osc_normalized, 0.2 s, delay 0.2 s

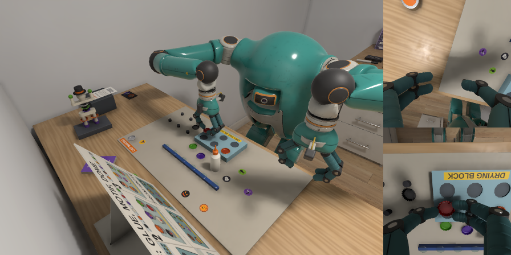R 411 -44 44, 0 0 -100, -5 100 0, 22, tips 0 -23 129, 12 16 130, -12 16 131. L 427 318 118, 0 0 -100, 24 -97 0, 48, tips 0 33 130, 12 -32 131, -12 -32 131. Base. Camera 880 442 557, -51 -63 -59, -75 66 -5

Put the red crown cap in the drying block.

[-0.010, 0.004, 0.001, -0.002, -0.001, 0.013, 0.89, 0.000, 0.000, 0.000, 0.000, 0.000, 0.000, 0.000, 0.000, 0.000, 0.000, 0.000, 0.000, 0.000, 0.000, 0.000, 0.23, 0.000, 0.000, 0.000, 0.000, 0.000, 0.000, 0.000, 0.000, 0.000, 0.000, 0.000, 0.000]
